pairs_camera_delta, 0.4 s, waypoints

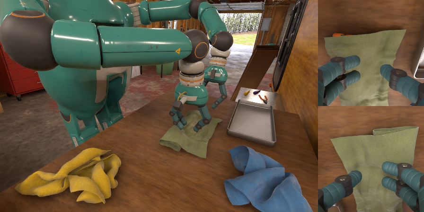R 93 59 516, 7 82 57, -85 -24 46, 26, tips 0 -21 144, 12 23 145, -12 22 146. L 195 -7 670, -14 96 23, 85 24 -47, 26, tips 0 21 144, 12 -22 146, -12 -22 146. Base. Camera 1138, 3 -91 -41

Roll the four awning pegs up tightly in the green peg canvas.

R: position x=+34 y=+21 z=+23 rotation rx=-9.3 ry=-2.6 rz=+5.2 grip=-6 thumb thumb_x=+0 thumb_y=+4 thumb_z=-1 index index_x=+0 index_y=-4 index_z=+0 middle middle_x=+0 middle_y=-3 middle_z=+0 | L: position x=+3 y=+39 z=-21 rotation rx=+9.4 ry=+2.8 rz=-5.3 grip=-1 thumb thumb_x=+0 thumb_y=+1 thumb_z=+1 index index_x=+0 index_y=+2 index_z=+0 middle middle_x=+0 middle_y=+1 middle_z=+1
